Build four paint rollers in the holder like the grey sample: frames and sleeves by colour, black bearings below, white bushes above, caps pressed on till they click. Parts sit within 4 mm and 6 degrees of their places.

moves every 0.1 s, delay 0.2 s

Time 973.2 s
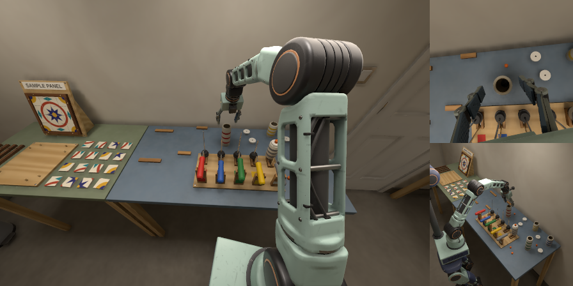C545 R521620412495594534599501513085e542521309

R500523500
R499523500500500500496
R500520500
R500516500
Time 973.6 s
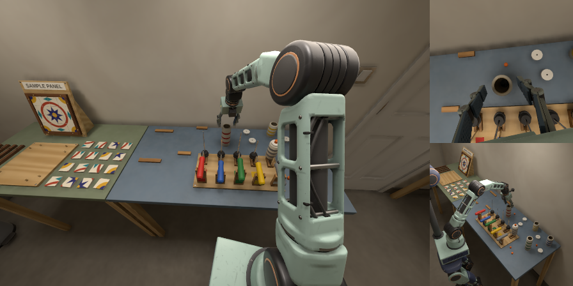C545 R521625412495594534599501513076e543523311

R500508500
R500502500
hold
R500500500500500500493
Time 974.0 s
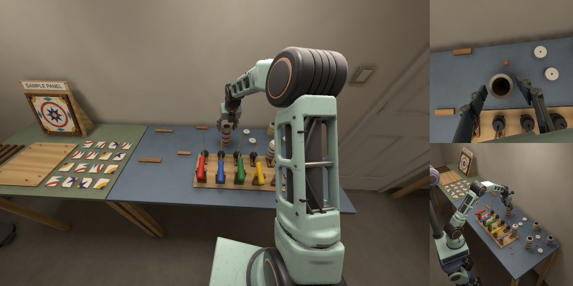C545 R521633412495594533599501513073e542525313

hold
hold
hold
R500500500500500500483
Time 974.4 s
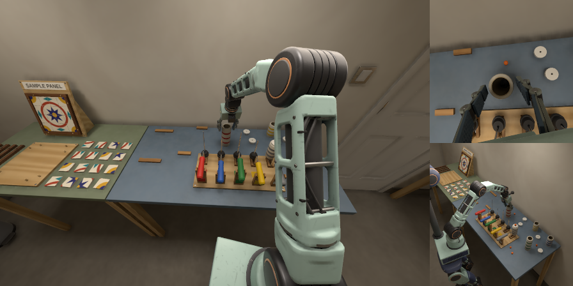C545 R521633412495594534599501513067e542525313

hold
hold
hold
hold
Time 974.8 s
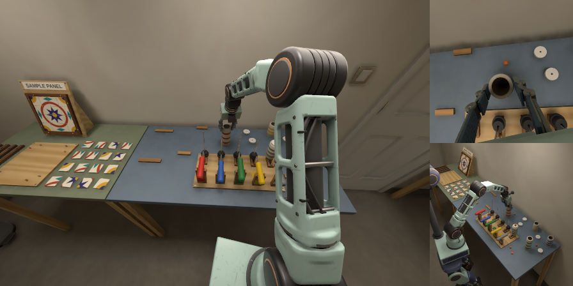C545 R521633412495594534599501513053e542525313

R500500500500500500496
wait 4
R500488500
R499474499
R498460497500499500500
R496454496
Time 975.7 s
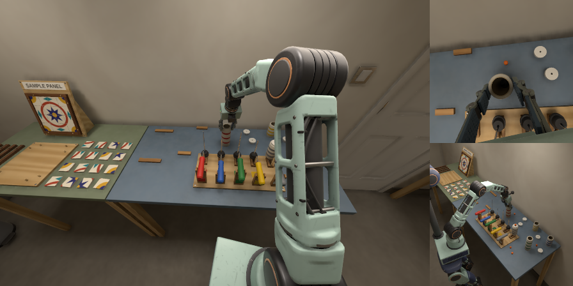C545 R521631412495594534599501513053e542524312

R493451494500499500500
R490450491500498500500
R487451487500497500500
R484453484500497500500
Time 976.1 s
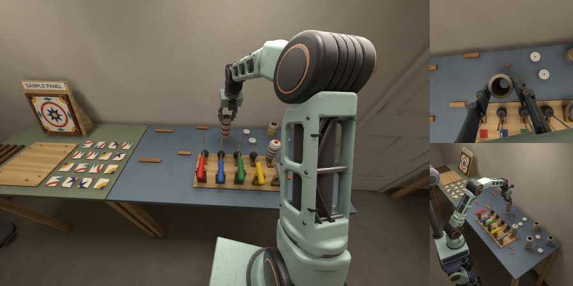C545 R519615410494594534599501514053e543518305

R480457481500497500500
R477461479500496500500
R474464476500496500500
R471467473499495500500
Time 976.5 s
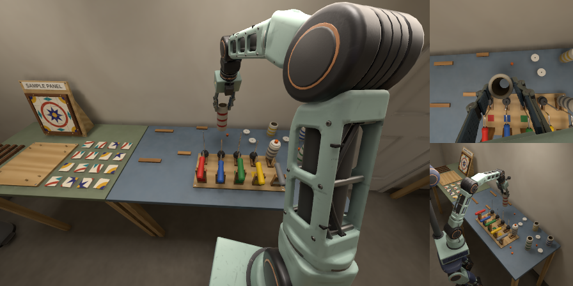C545 R512591403493594534598501519053e541512296

R470472471499494500500
R472478472500495500500
R476488476500496500500
R480498481499496500500
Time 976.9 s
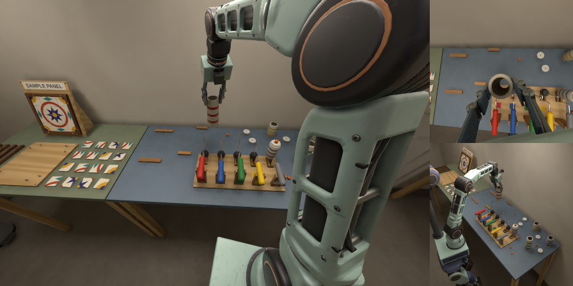C545 R500577391490594533596501527053e539508286

R486511487
R491521492500498500500
R495534496
R498544498
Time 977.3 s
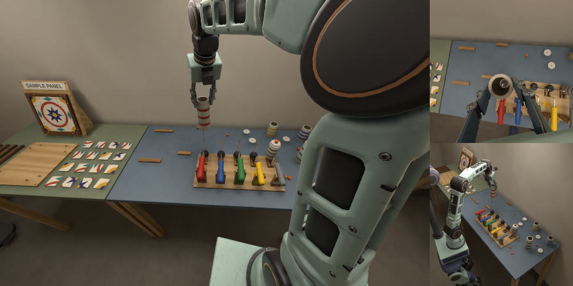C545 R491575382489594532595501531053e538506281

R500550500
R501552500
R501549500
R500542500
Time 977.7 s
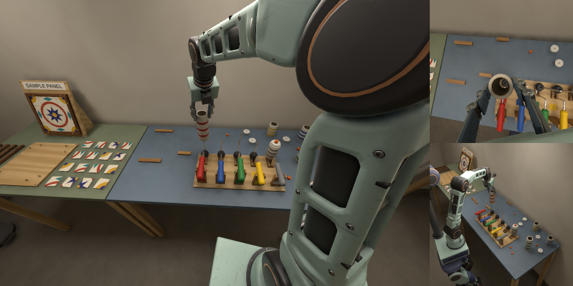C545 R490593381489594532595500533053e537506283

R500531500
R500518500
R500508500
hold
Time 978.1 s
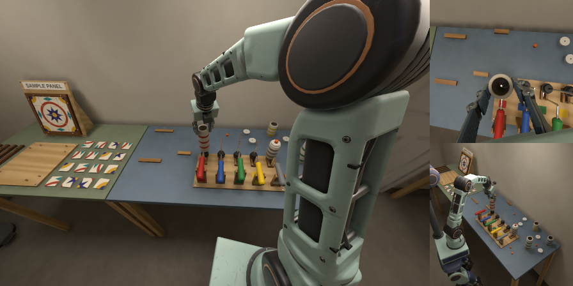C545 R490612381489594532595500533053e536509288

R500500500
hold
R500500500
R500505500
R500511500500501501500
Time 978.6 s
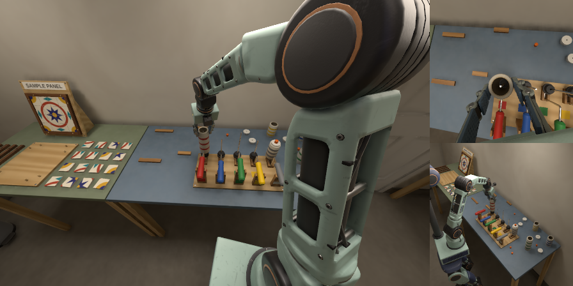C545 R490614381489594532595500533053e536509289

R500513499
R501512499499500500500
R501511499
R500510500
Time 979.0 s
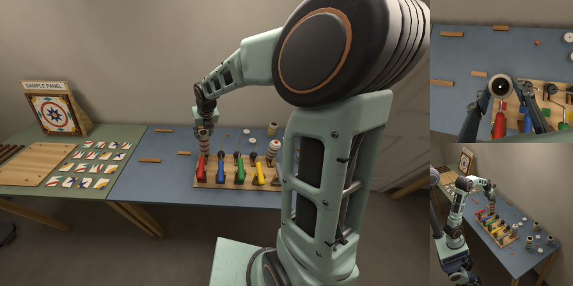C545 R490618381488594532595501532053e536510290

R500506500
hold
hold
R500502500
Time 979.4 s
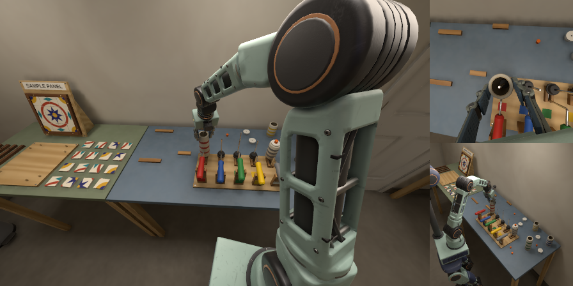C545 R490621381488594532595501532053e535511292

R500500500500500500500
hold
R500500500500500500521
hold
hold
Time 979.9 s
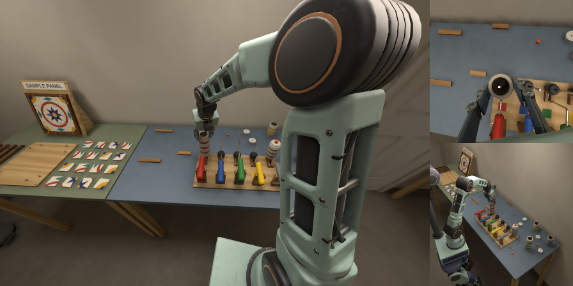C545 R490621381488594532595501532053e535511292

hold
R500497500
R502487500
R504476501500501500500
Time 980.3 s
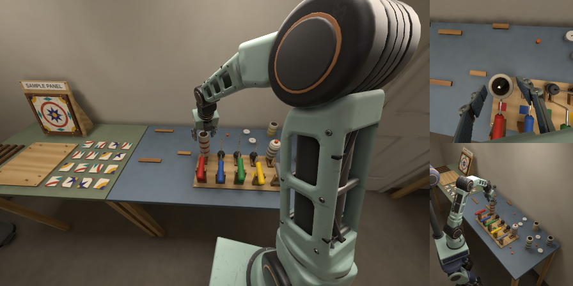C545 R490621381488594532595501532074e535511292

R510468501499502500500
R516467503499503500500
R524469505499504500500
R530475505499506500500
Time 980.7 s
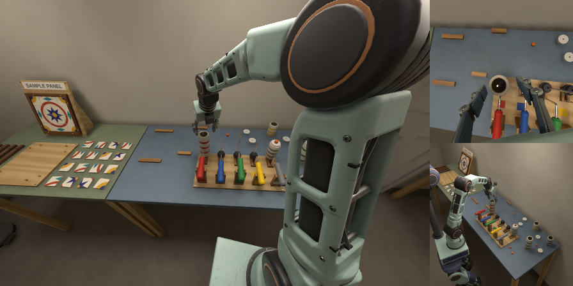C545 R494610382489594532595501530074e537509288

R539479506499508500500
R545486506498508500500
R549491507498509501500
R552496506498510500503
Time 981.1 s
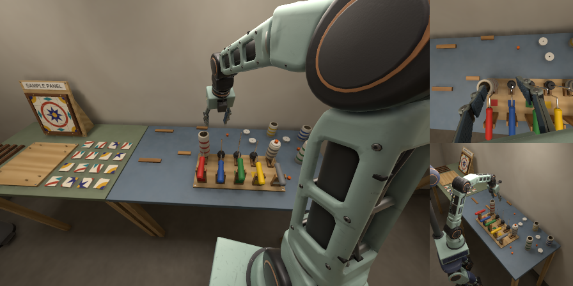C545 R508599384492595531598502521074e541506283

R553500504498510500500
R554502503498510500504
R553505503498510500500
R552507502498510500500
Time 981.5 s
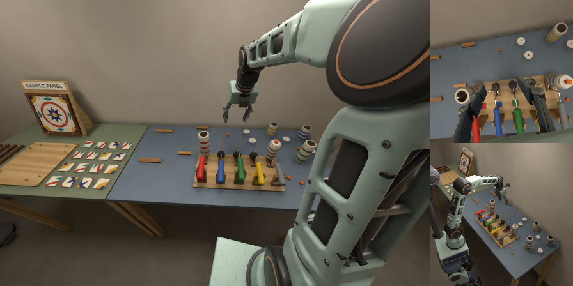C545 R528598387495595530600503508077e545506283

R552508501498510500500
R553509500498510500504
R552511498498510499500
R551512497497510499500
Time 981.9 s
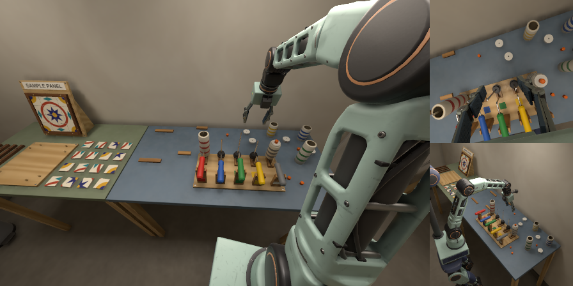C545 R554601388499596527600504491080e550507285

R552511497498510500500
R552511496498509500503
R551511495498509500500
R552512494498510500500
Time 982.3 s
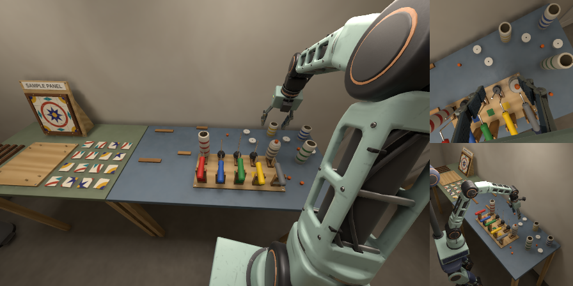C545 R576606387502597523597503476084e555509289

R550512493498510499500
R550512492498510499500
R550513491498509500500
R549514490499509500500
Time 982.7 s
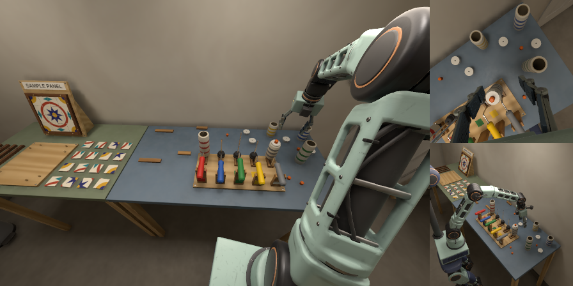C545 R599611385506598519593502462085e562513294

R546514490499509500500
R541513491499508499500
R530512494499506499500
R516509496
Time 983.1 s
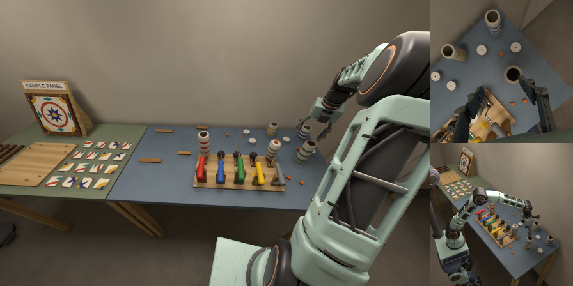C545 R620617381507598516587502450085e571518298

R507504498
hold
R500500500500501500500
hold
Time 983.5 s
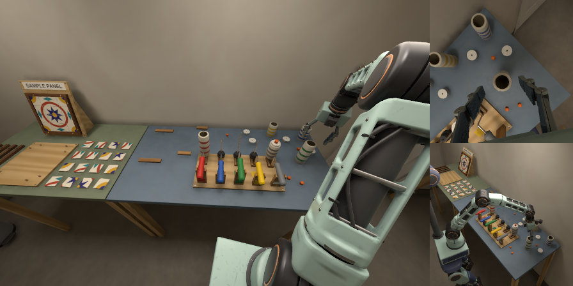C545 R626620380508598515585501447085e574521300

hold
R500508501500500499495
R501516501500499499491
R501522501
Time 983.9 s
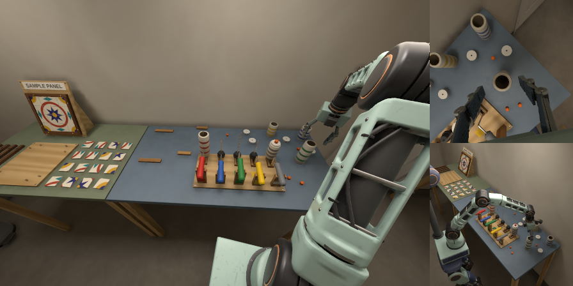C545 R626620380508599515584501446085e574521300

R501523500500500500497
R500520500
R500515500
R500508500
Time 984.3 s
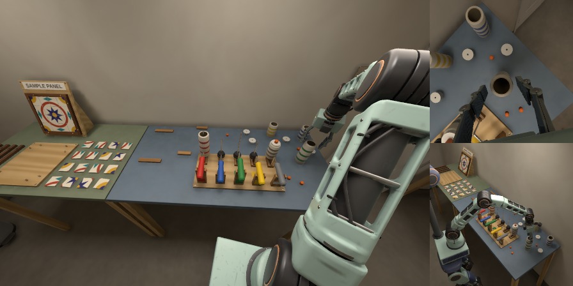C545 R627630380509598515585500447073e576523303

R500503500
hold
R500500500500500500493
hold
hold
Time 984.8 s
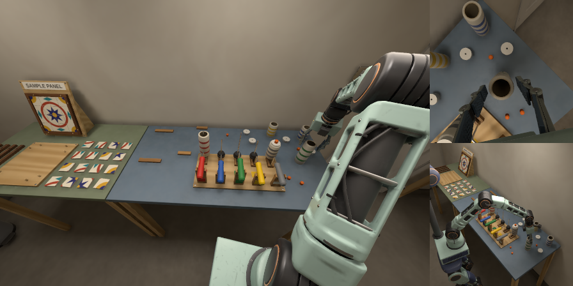C545 R627633380509598515585500447073e576525304

hold
R500500500500500500483
hold
hold
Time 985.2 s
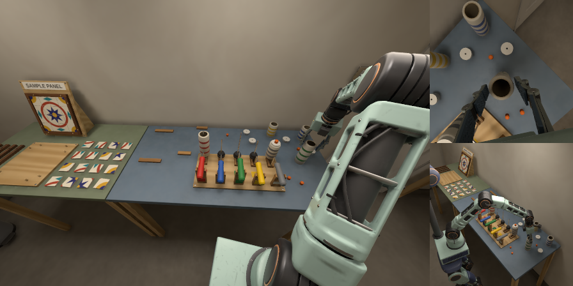C545 R627633380509598515585500447066e576525304

hold
hold
hold
R499488500
R498474500
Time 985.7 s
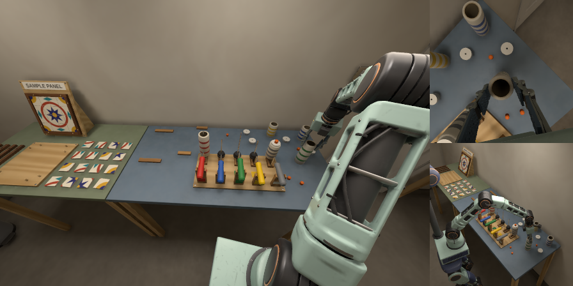C545 R627633380509598515585500447054e576525304

R495460500500499500500
R491453500500498500500
R485452500499497500500
R479453501499496500500
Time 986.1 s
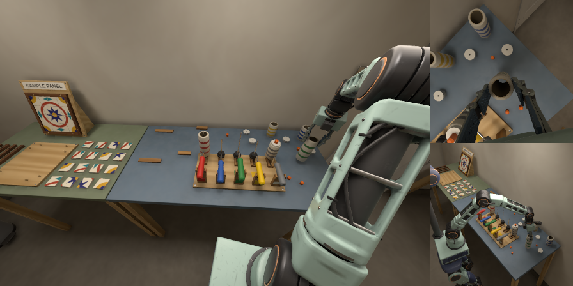C545 R626623380509598515585500447054e574521301

R473455501500494500500
R469460501500493500500
R463464502500493501500
R460468502500492501500
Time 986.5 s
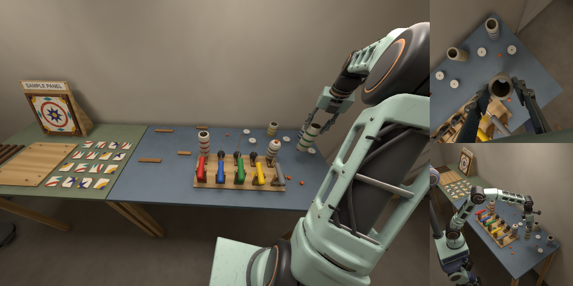C545 R619605380509598515587500451054e568515294

R456472501500491500500
R454475501499491500500
R451479502499490500500
R450483502500490501500
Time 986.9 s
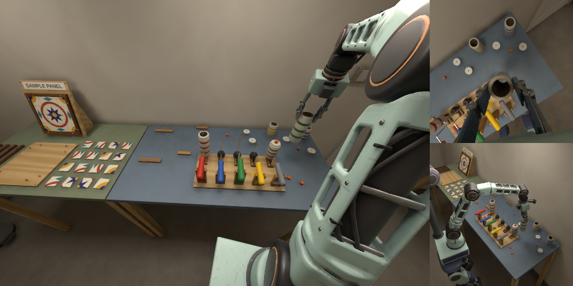C545 R600588380506598517593500464054e561510288

R451486501500490501500
R450486501500489500500
R449487501500489500500
R449488501500490501500
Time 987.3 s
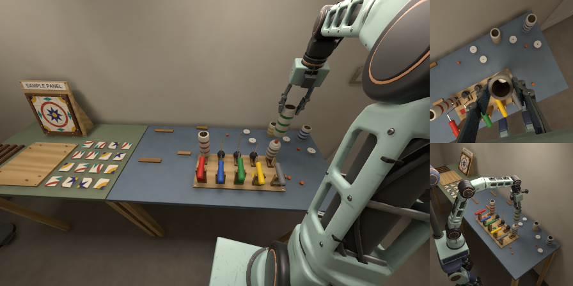C545 R581581380504598517597500476054e554507283

R449490501500490501500
R450494502500490501500
R453499502500490500500
R460506501500491500500
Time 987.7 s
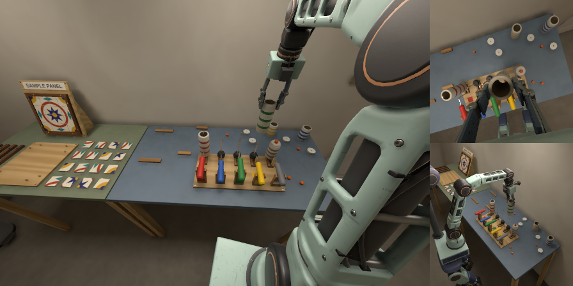C545 R556575380501598517600500494054e550505280

R471514501500494501500
R480521500500496501500
R489531500
R496540500500499500500
